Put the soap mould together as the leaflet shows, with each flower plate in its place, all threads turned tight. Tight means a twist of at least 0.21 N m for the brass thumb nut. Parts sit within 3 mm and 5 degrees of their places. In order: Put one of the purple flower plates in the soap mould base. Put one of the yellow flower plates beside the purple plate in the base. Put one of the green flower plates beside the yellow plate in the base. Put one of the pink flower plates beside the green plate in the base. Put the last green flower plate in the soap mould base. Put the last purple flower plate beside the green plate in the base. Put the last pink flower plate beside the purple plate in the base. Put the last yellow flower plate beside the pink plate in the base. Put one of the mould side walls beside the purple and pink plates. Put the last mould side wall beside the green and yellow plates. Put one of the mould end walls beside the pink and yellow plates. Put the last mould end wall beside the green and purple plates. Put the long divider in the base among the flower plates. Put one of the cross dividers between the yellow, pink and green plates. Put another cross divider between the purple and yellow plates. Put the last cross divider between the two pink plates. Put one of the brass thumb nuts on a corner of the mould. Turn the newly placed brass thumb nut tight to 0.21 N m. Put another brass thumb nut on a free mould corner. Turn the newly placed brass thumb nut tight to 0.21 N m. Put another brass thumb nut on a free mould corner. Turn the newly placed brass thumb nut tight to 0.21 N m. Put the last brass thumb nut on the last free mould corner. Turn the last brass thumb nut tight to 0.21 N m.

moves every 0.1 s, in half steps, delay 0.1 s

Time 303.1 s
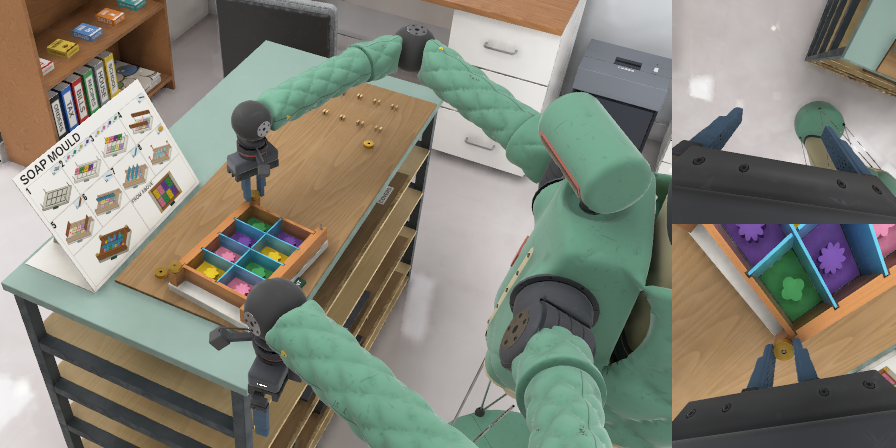C543 R466805593500600500413500451025e561748676 L489760422500600500532500595110e580706333

R502500502500610500500e490492492
R502500502500598500500
R502500502500580500510
R502498502500556500500
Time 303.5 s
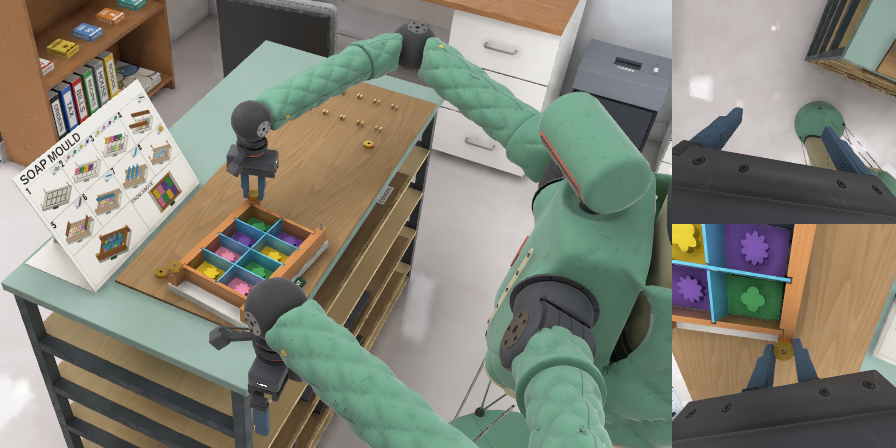C543 R465805593500600500403500525025e561746675 L489760422500600500532500595110e580706333

R502498502500534500500
R502496500500516502500
hold
hold
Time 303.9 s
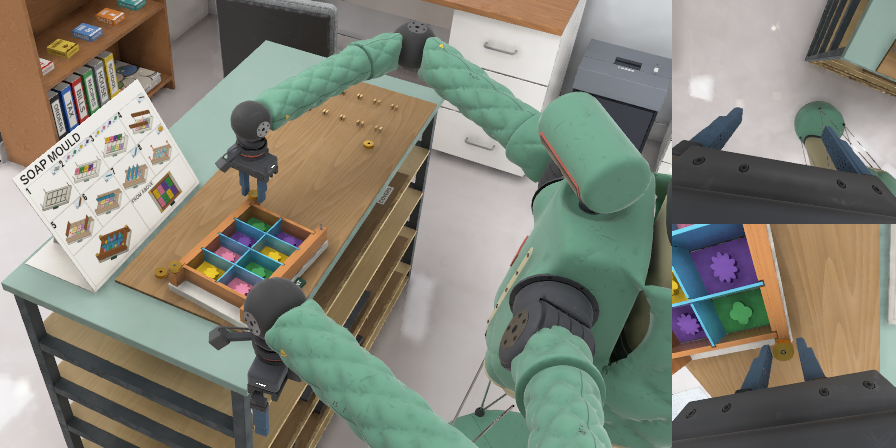C543 R465805593500600500414500552035e562746675 L489760422500600500532500595110e580706333

hold
hold
hold
R502498502500454500500
R504498502500410500500
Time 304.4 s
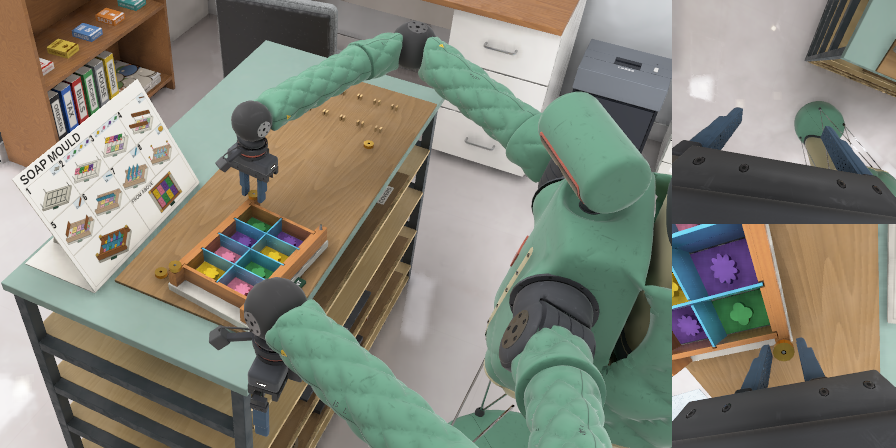C543 R465805593500600500413500550035e562746676 L489760422500600500532500595110e580706333

R504498502500388500500e490510494
R502496500500388500500
R502496500500386500500
R502498500500386500500
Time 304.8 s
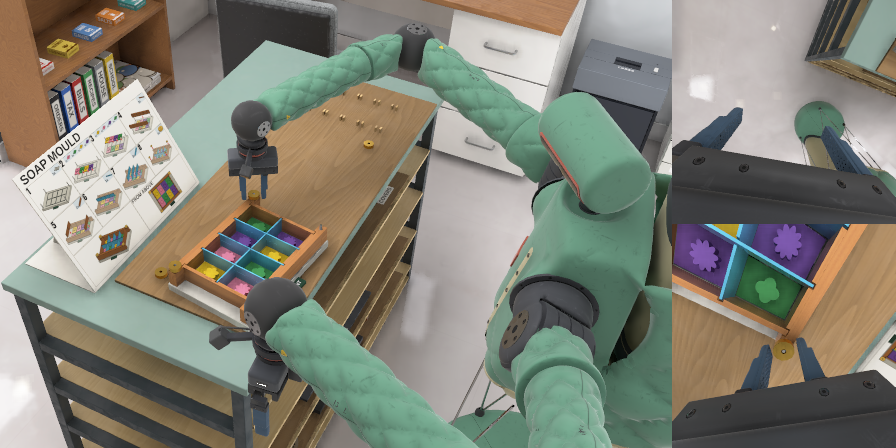C543 R465805593500600500403500475035e562747676 L489760422500600500532500595110e580706333

R502500502500384500500e490510494
R502498502500384500500
R502496500500386500500
R504496500500386500500
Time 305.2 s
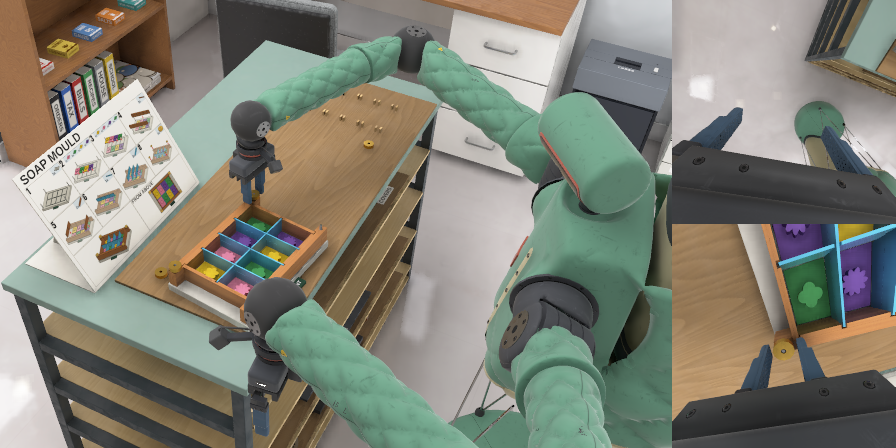C543 R465805593500600500452500412035e561749676 L489760422500600500532500595110e580706333

R502496500500386500500e490508494
R502498502500388500500
R502498502500386500500
R504500502500386500500
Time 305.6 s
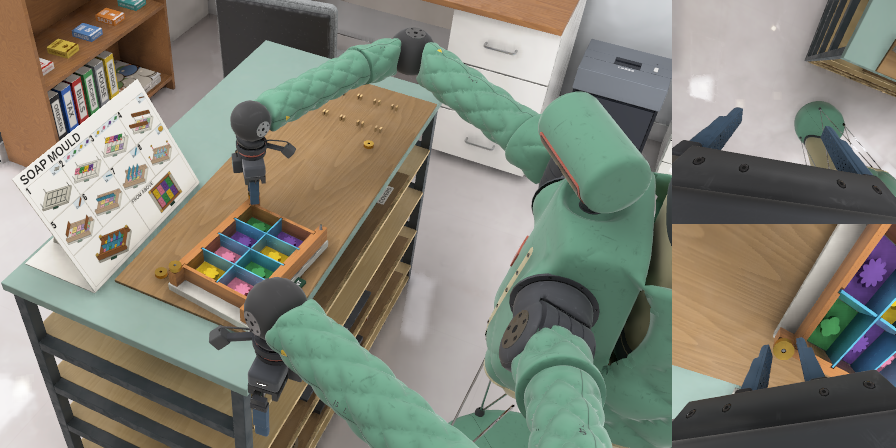C543 R465805593501600500531500405035e561750676 L489760422500600500532500595110e580706333

R502498500500386500500e496508498
R502496500500388500500
R502496500500388500500
R504498500500388500500
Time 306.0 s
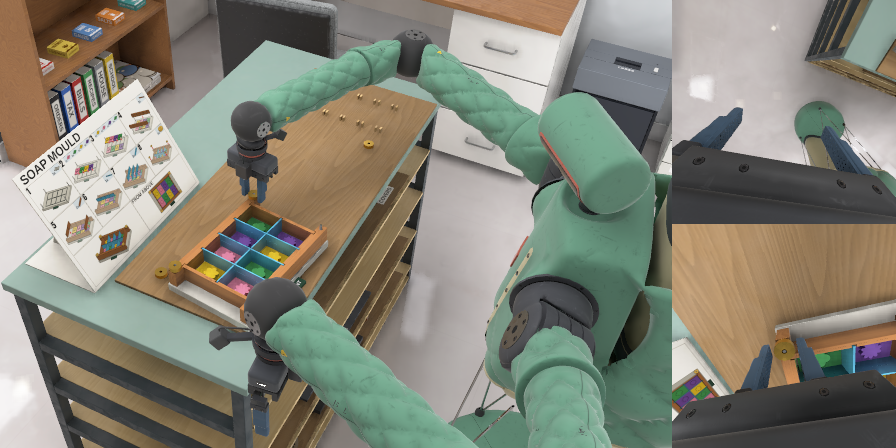C543 R465805593500600501590500457035e561752676 L489760422500600500532500595110e580706333

R504498502500388500500e496506498
R502496502500386500500
R502496502500388500500
R502498500500386498500
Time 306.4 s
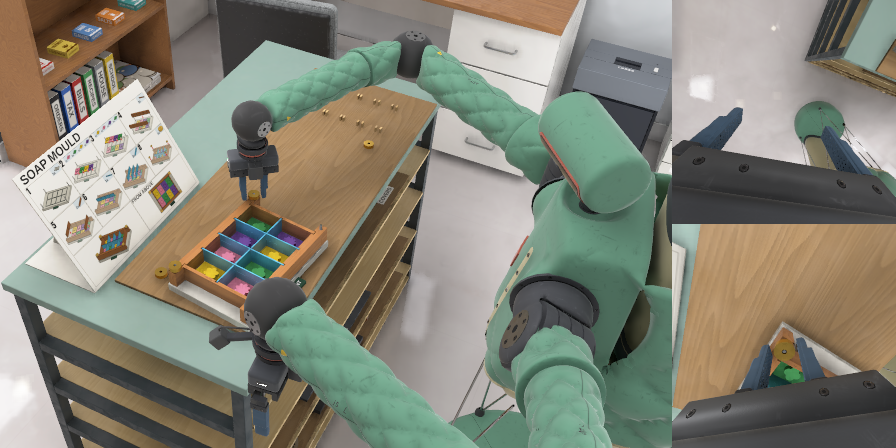C543 R465805593500600500594500535035e561753676 L489760422500600500532500595110e580706333

R502498500500386498500e494506496
R502498500500386500500
R502498502500388500500
R502496502500386500500
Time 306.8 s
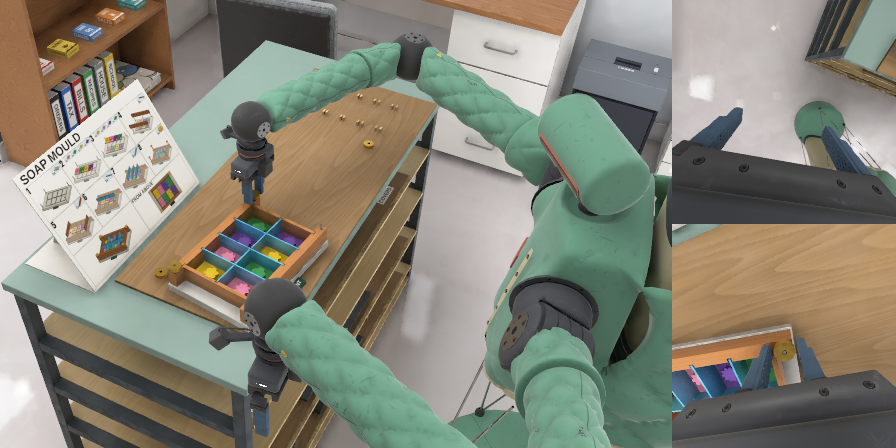C543 R465805593500600500539500592035e561754676 L489760422500600500532500595110e580706333

R504498500500396500500e490506494
R504498500500410500465
R502496500500430500500
R502500502500452500500
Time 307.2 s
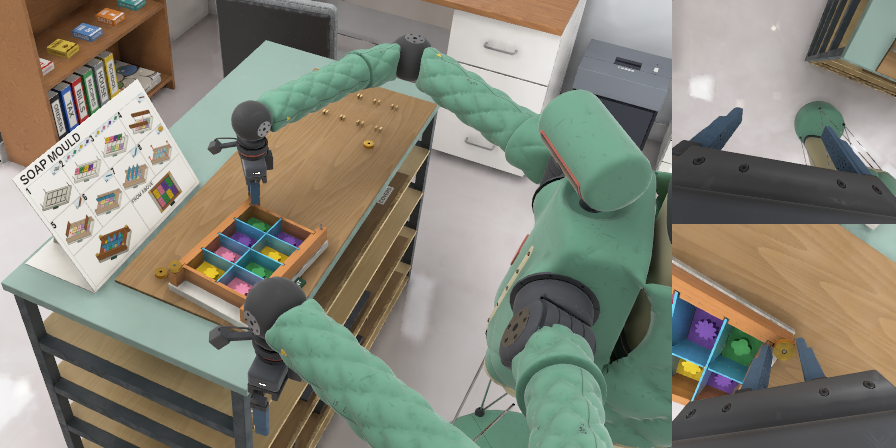C543 R465805593500600500471500596035e561755676 L489760422500600500532500595110e580705333

R502496502500472500500
hold
hold
hold
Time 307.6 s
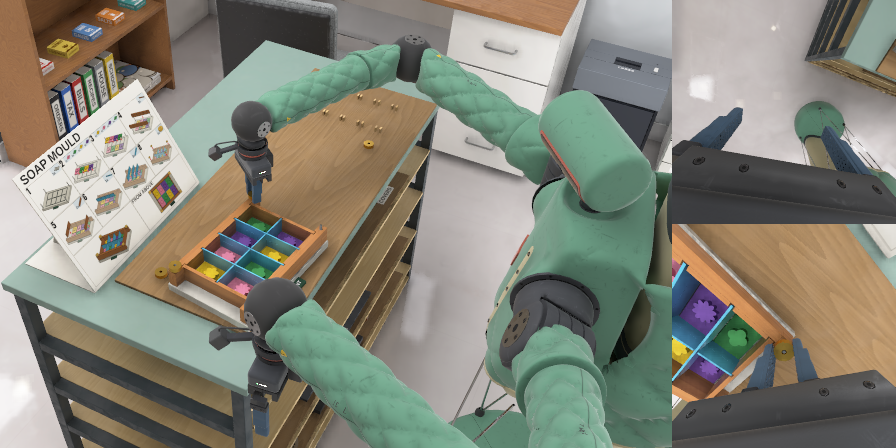C543 R465805593500600500454500589025e561756676 L489760422500600500532500595110e580705333

hold
R502496500500546500500
R502496500500590500500e492498494
R502496500500610500500
R502496502500612500500
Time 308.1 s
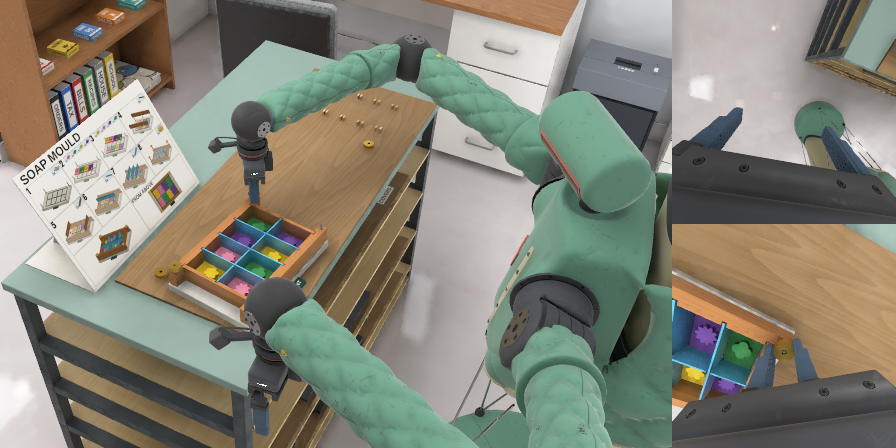C543 R465805593500600500493500600025e561755676 L489760422500600500532500595110e580705333

R502496502500614500500e492496494
R502496502500612502500
R502496500500612502500
R502496500500612502500e492496494
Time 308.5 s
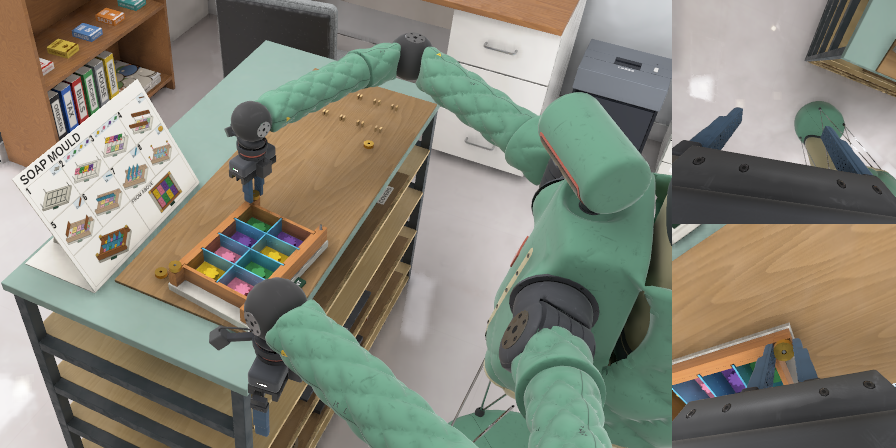C543 R465805593500600500567500574025e561754676 L489760422500600500532500595110e580706333

R502498500500616502500
R502498500500614502500
R502498500500612502500
R502498500500612502500e492496494
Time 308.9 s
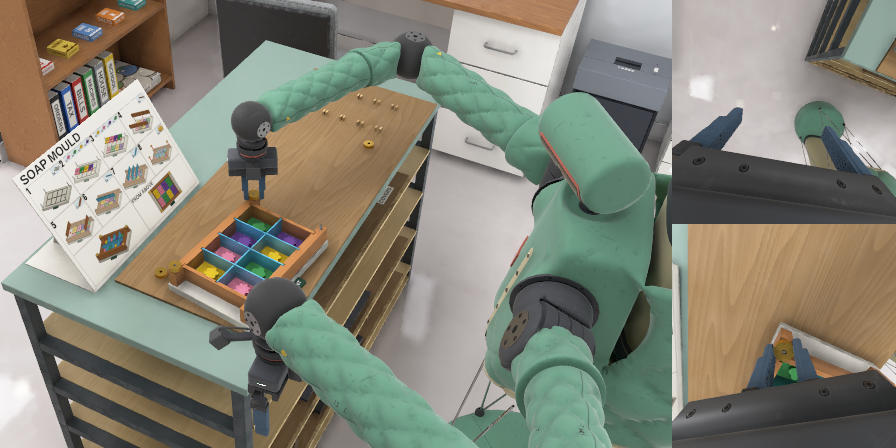C543 R466805593500600500600500502025e561753676 L489760422500600500532500595110e580706333

R502498500500614502500
R502498500500612502500
R502498500500612502500e492496494
R502498500500614502500
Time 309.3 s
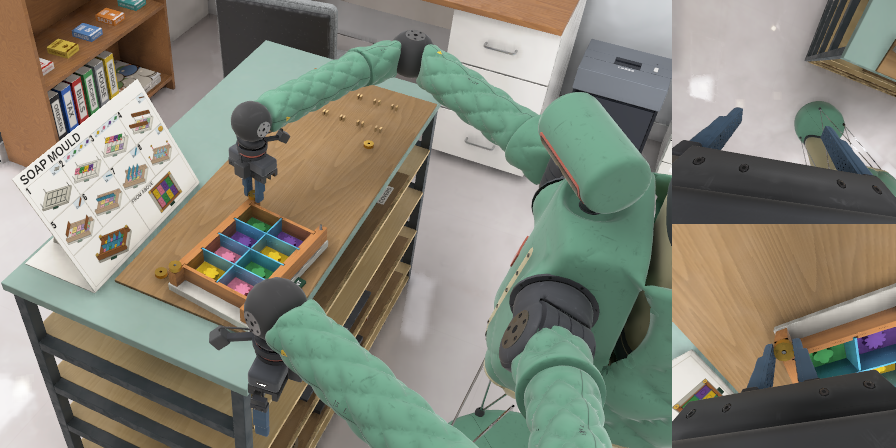C543 R466805593501600500570500429025e561752676 L489760422500600500532500595110e580706333

R502498500500612502500
R502498502500614502500
R502498502500612502500e490494492
R502498502502616502500
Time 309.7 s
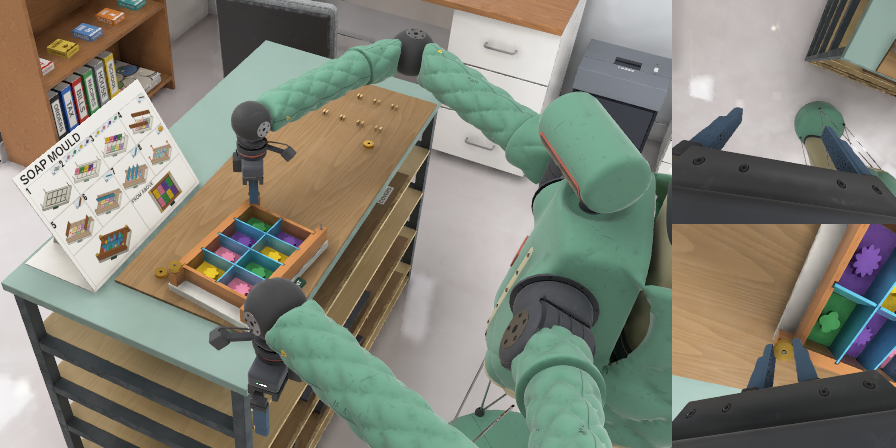C543 R466805593500600500498500400025e561751676 L489760422500600500532500595110e580706333

R502498500502616500500
R502498500500612500500
R502498500500612500500e490492492
R502498502500612500500
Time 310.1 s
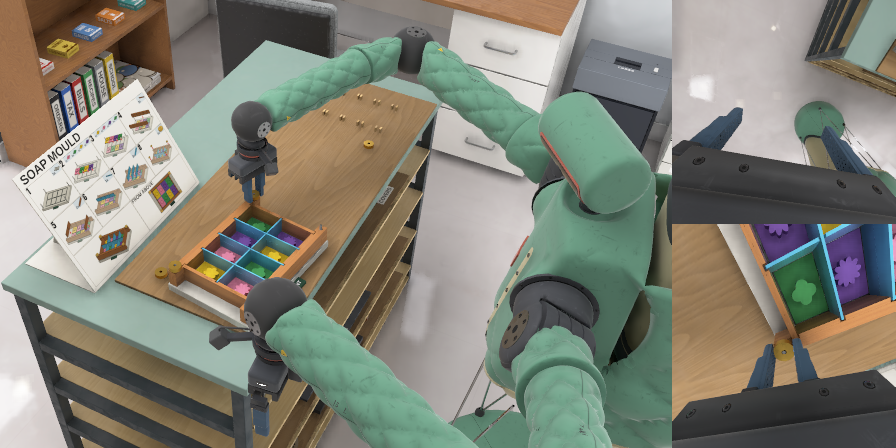C543 R466805593500600500426500433025e561750676 L489760422500600500532500595110e580706333

R502498502500614500500
R502498502500614500500
R502498502500606500500e490492492
R502498502500592500510
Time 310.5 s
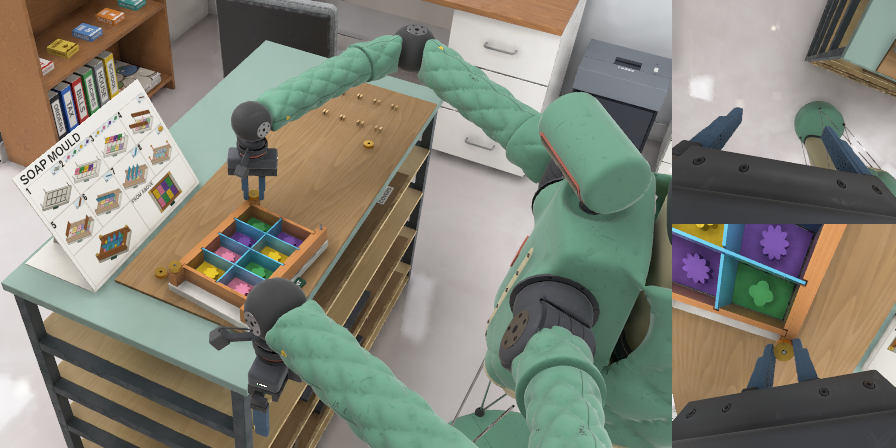C543 R466805593500600500400500507025e561748676 L489760422500600500532500595110e580706333

R502498502500568500500
R502496502500548500500
R502496500500526500500
R502496500500510500500
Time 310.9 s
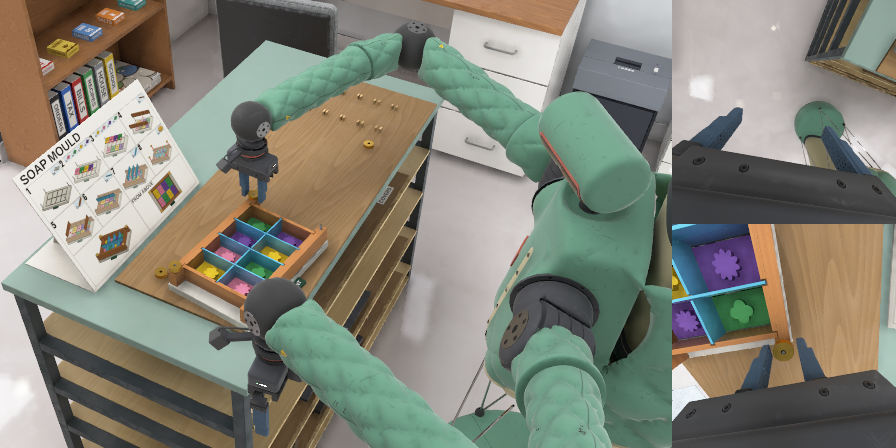C543 R465805593500600500413500550035e561746676 L489760422500600500532500595110e580706333

hold
hold
R504498500500492502500
R504498500500454502500
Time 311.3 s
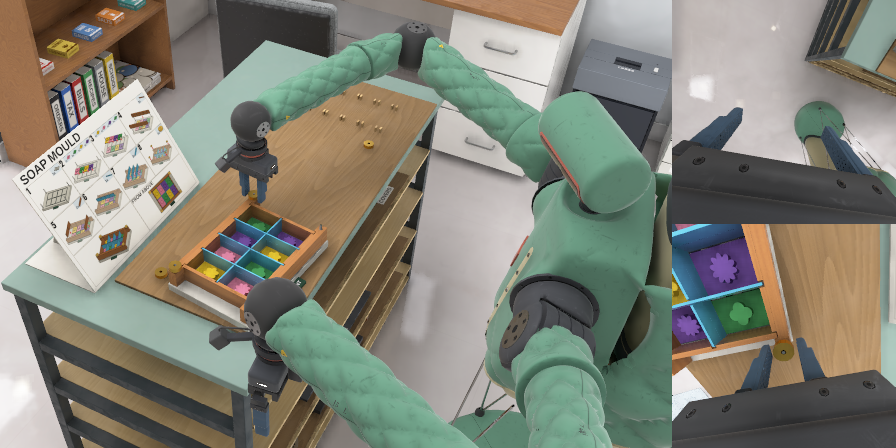C543 R465805593500600500414500551035e561746675 L489760422500600500532500595110e580706333

R502498502500414500500
R502496502500394500500e490510494
R502498500500386500500
R504498500500388500500
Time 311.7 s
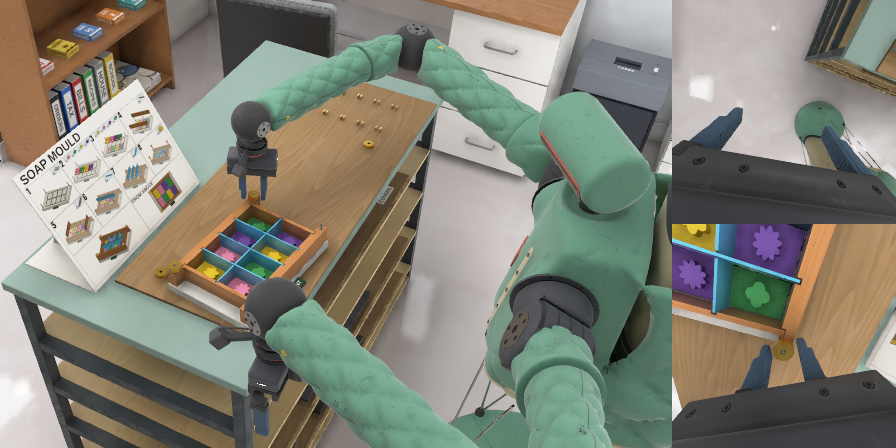C543 R465805593500600500400500494035e561748676 L489760422500600500532500595110e580706333

R502498500500388500500
R502498502500386500500e490508494
R502496502500388500500
R502496502500388500500
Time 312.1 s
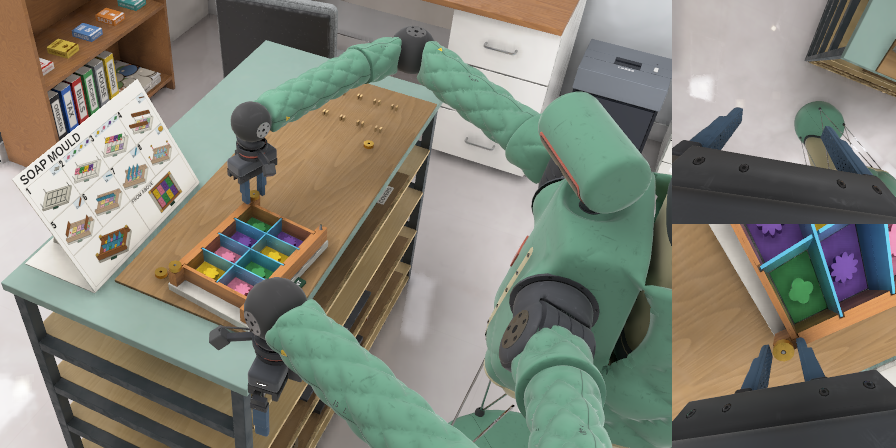C543 R465806593500600500436500423035e561749676 L489760422500600500532500595110e580706333

R504498500500388500500
R502498500500388500500e494506496
R502498500500386500500
R502496502500386500500
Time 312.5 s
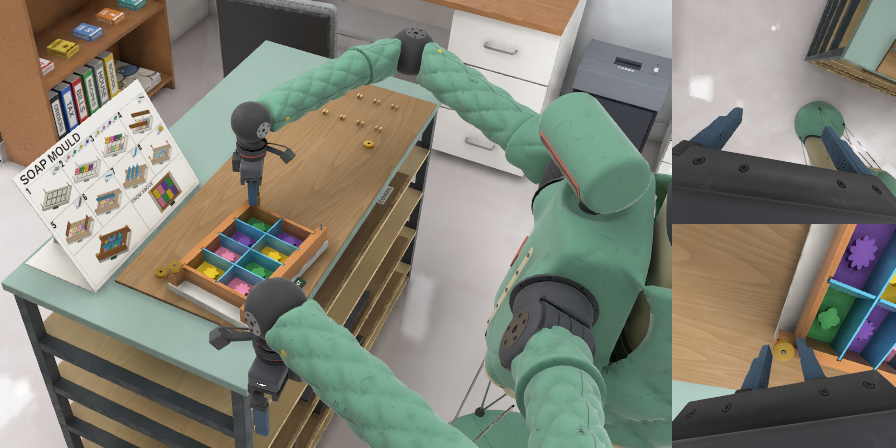C543 R465805593500600500511500401035e561751676 L489760422500600500532500595110e580706333

R502496502500388500500
R504498502500388500500e492512496
R504498500500384500500
R502496500498386500500e496506498
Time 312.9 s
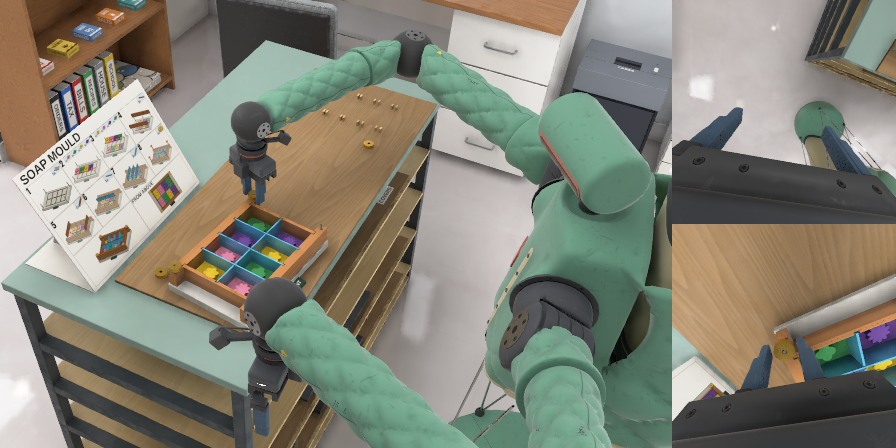C543 R465805593500600501579500439035e561752676 L489760422500600500532500595110e580706333

R502498500500386500500
R502496502500388500500
R502498500500386500500
R502498502500384500500e494506496
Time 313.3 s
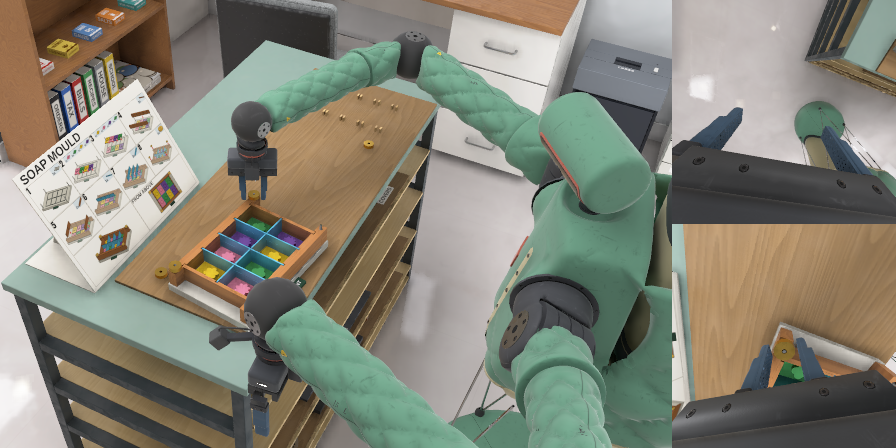C543 R465805593500600500599500516035e561753676 L489760422500600500532500595110e580706333

R504498502500388500500
R504496502500388500500
R502498500500388500500
R502498500500388500500e488506491
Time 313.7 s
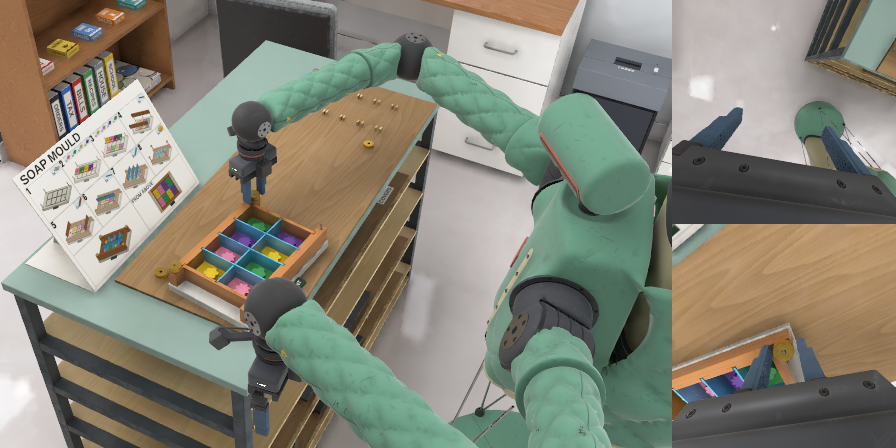C543 R466805593500600500556500583035e561754676 L489760422500600500532500595110e580706333

R502498500500388500500
R502496502500394500500
R502498502500410500493
R502498502500432500500
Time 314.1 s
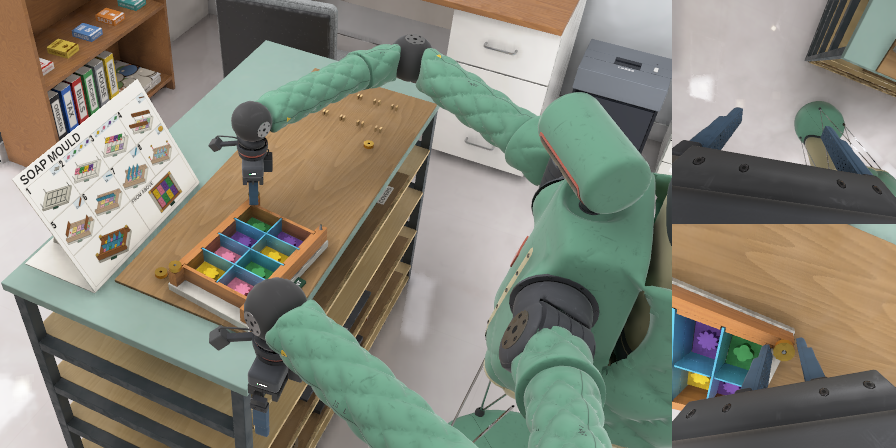C543 R465805593500600500484500599035e561755676 L489760422500600500532500595110e580706333

R502498500502452500493
R504496500502474500500
R502496502500488500493
hold
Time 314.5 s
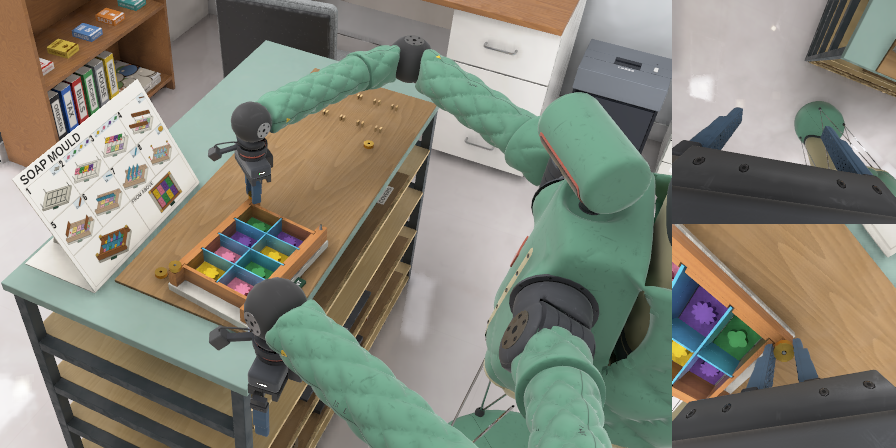C543 R465805593500600501455500589026e561756676 L489760422500600500532500595110e580706333

R504496502500500500493
R504496502500502500500
R504496502500530500500e492496494
R504496502500572500500
R504496502500604500500
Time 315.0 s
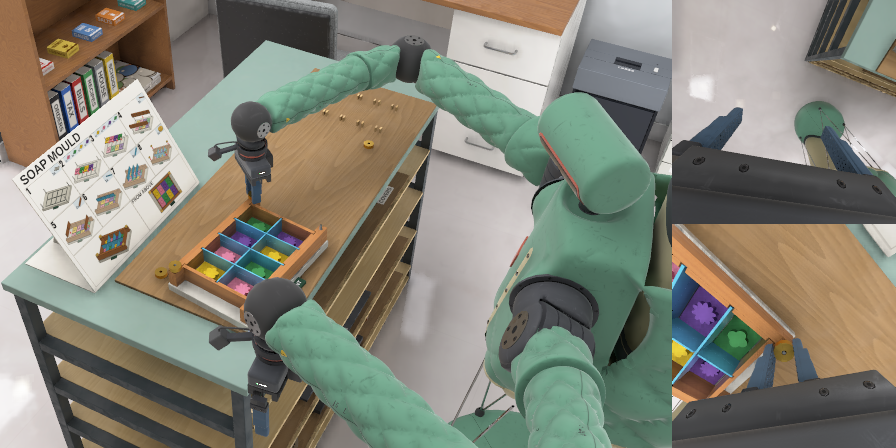C543 R465805593500600500460500592025e561756676 L489760422500600500532500595110e580706333

R504496500500614500500e494498496
R504496500500616502500
R504496500500616502500
R504496500500616500500e492498494
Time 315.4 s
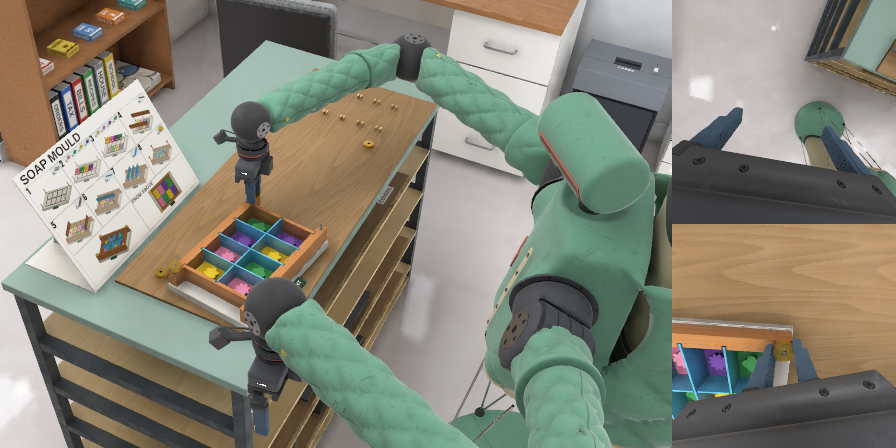C543 R465805593500600500534500594025e561755676 L489760422500600500532500595110e580706333

R504498500500616500500
R502498500500616500500
R502498500500616500500e494498496
R502498500500614502500
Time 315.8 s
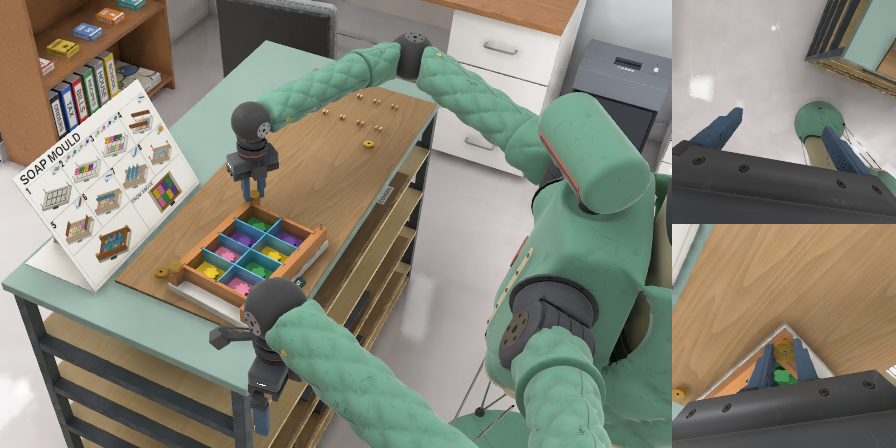C543 R465806593500600501592500539025e561754676 L489760422500600500532500595110e580706333

R502498500500614502500
R502498500500612502500e492498494
R502498500500614502500
R502498500500614502500
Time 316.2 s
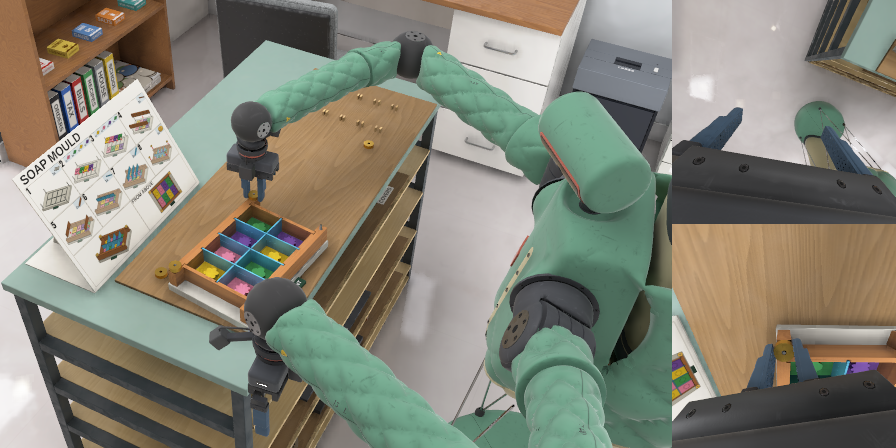C543 R466806593501600500592500460025e561753676 L489760422500600500532500595110e580706333

R500498500500614502500e492496494
R500498500500614502500
R500498500500614502500
R500498500500612502500
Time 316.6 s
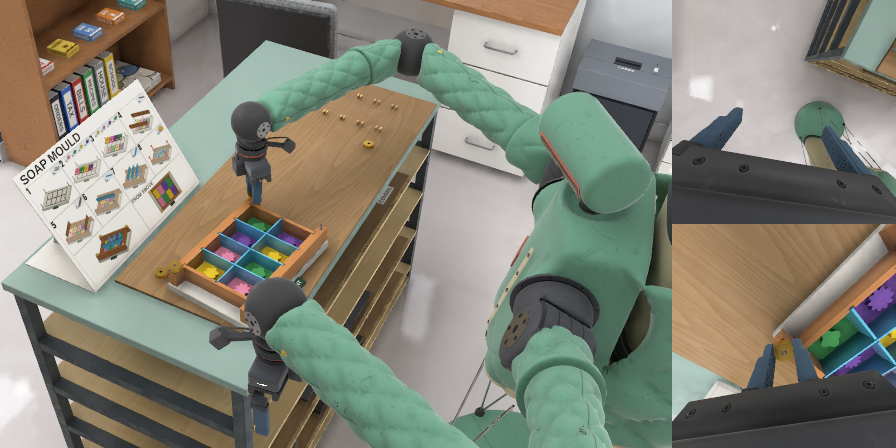C543 R466806593501600500534500406025e561751676 L489760422500600500532500595110e580706333

R500498500502612502500e492494494
R500498502502614502500
R502498500500482500500
hold
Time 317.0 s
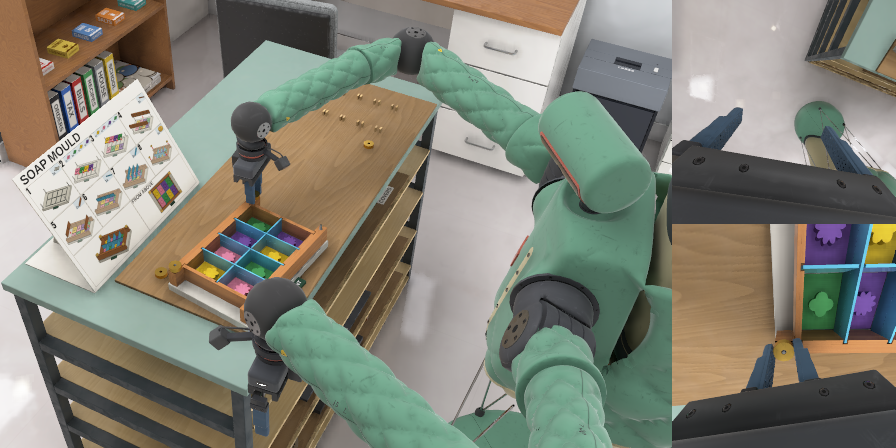C543 R465806593500600501458501409027e561750676 L489760422500600500532500595110e580706333

R504496500
hold
hold
R502496500500500500510
hold
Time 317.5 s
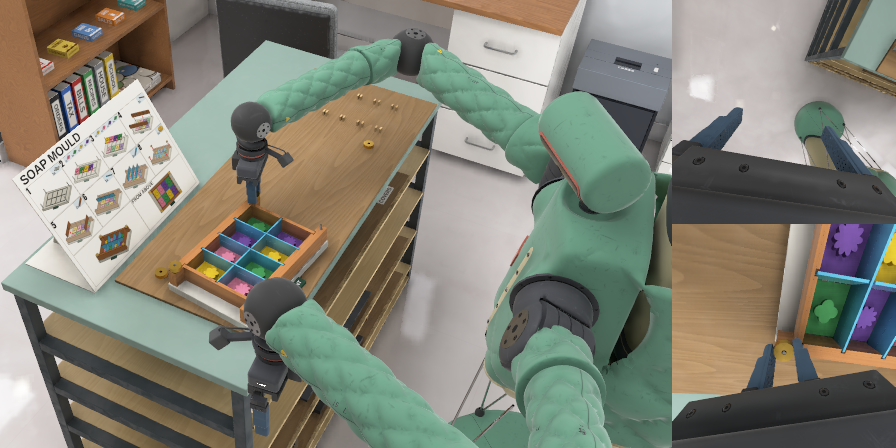C543 R466806593501600500483500401025e561751676 L489760422500600500532500595110e580706333

hold
R504498502
hold
hold
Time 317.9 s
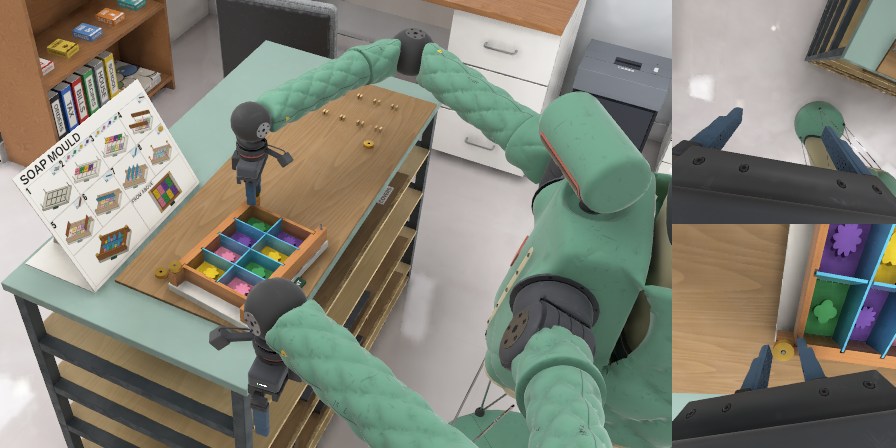C543 R466805593501600500483501401035e561751676 L489760422500600500532500595110e580706333

hold
R502488500
R502476500
R502468500
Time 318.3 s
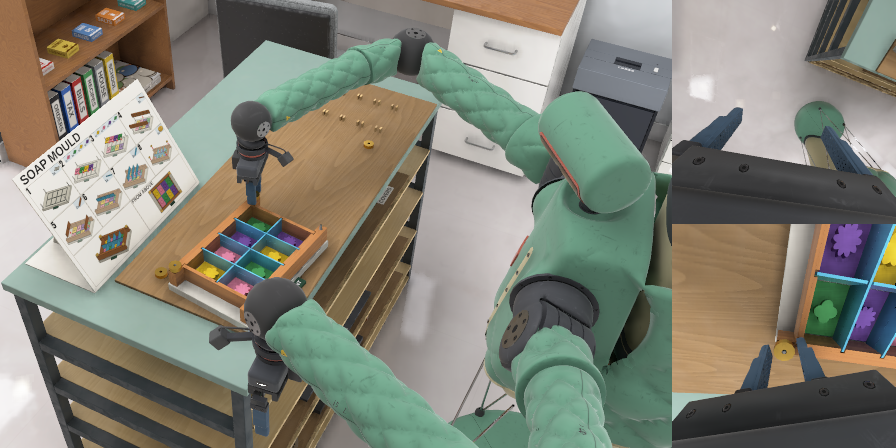C543 R466804593501600500483501401035e561751676 L489760422500600500532500595110e580706333

R500468498498496500505
R489478485498482500500
R473490471500464502500
R452498448502442502500
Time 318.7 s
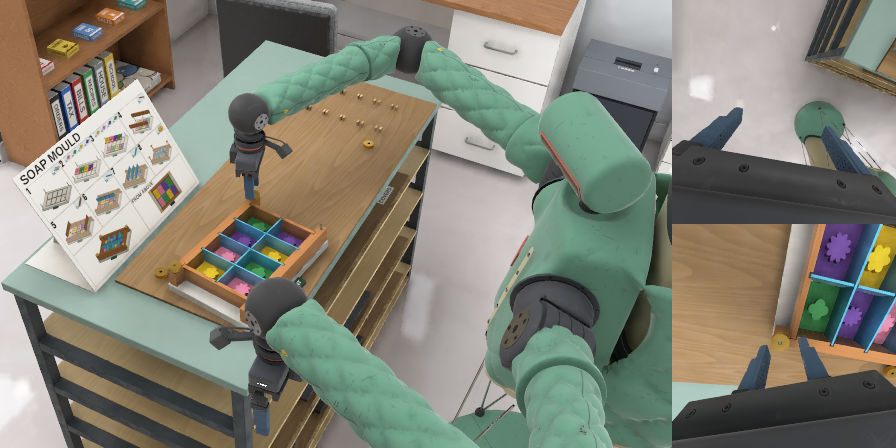C543 R464800591501600500491500400040e560749675 L490760422500600500532500595110e580706333

R437498433500424502500
R430496423500414500500
R429496425500412500500e420502416
R430496421500410502500
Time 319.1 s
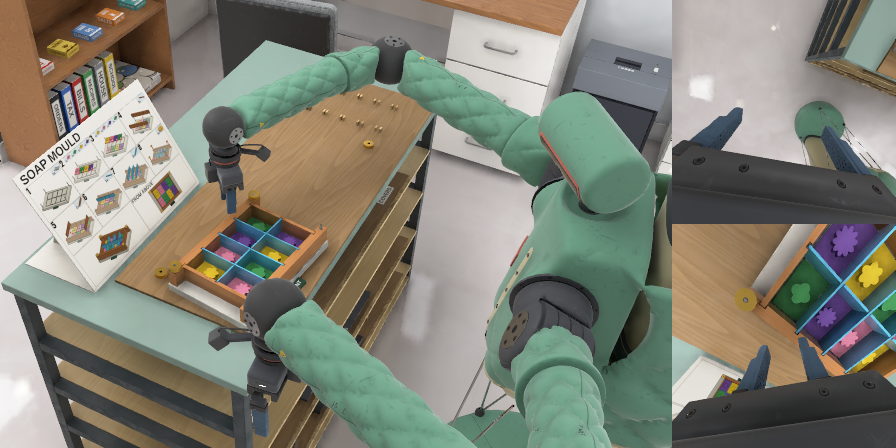C543 R450800577501600500544500410040e547750663 L489760422500600500532500595110e580706333

R428496421500408502500
R428496421500408502500
R430496423500412502500
R430496423498412502500
